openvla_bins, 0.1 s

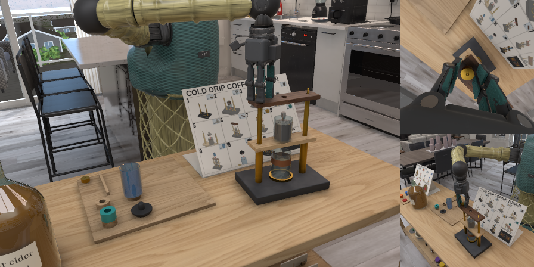R 163 -111 933, 4 92 39, 62 -33 71, 36. Camera 571, -5 -92 -38

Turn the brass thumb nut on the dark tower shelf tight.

128 128 128 128 128 128 37
